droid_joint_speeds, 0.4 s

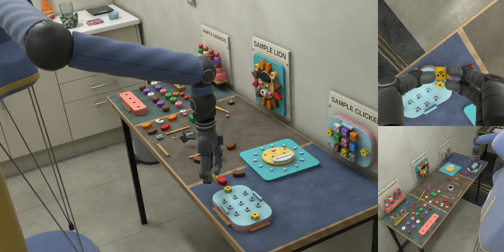R joints 92 109 -115 94 -67 -2 44, 290 -914 877, 0 1 -100, 86 51 0, 17, tips 0 -21 159, 15 19 160, -15 19 161. Torso joints 827. Base. Camera -621 -1880 1735, 59 67 -45, 71 -70 -11

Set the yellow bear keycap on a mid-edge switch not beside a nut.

[-0.29, -0.07, 0.14, -0.49, 0.13, 0.31, -1.66, 0.98, 0.000, 0.000, 0.000, 0.000, 0.000, 0.000, 0.000, 0.000, 0.000, -0.003, 0.000, 0.000, 0.000]
